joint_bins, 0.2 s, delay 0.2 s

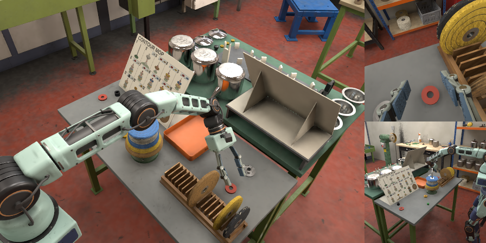R joints 9 82 -3 42 -44 70 115, 629 -302 90, -21 -65 -73, -96 26 5, 65. Torso joints 436. Base. Camera -34 -514 1046, 57 40 -71, 61 -79 4

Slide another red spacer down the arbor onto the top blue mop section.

129 129 128 126 129 128 129 120 128 128 128 128
